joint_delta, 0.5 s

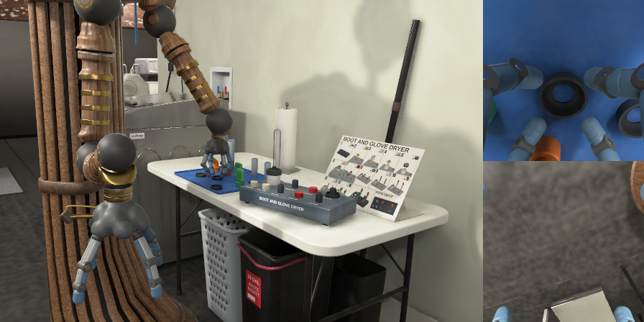R joints 5 -5 50 112 4 -109 -119, 301 -600 92, 0 0 -100, 42 91 0, 195, tips 0 -110 179, 109 0 179, 0 109 179, -109 0 179. L joints -6 34 109 103 -31 -91 -65, 217 656 35, 0 0 -100, -74 -67 0, 66, tips 0 43 179, 43 0 179, 0 -43 179, -43 0 179. Torso joints 493. Base. Camera 720 -1440 547, -17 96 -20, 98 18 2

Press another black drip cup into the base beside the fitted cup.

L498496506485506515505493t500495500i495500500m500505500r505500500 B500500500
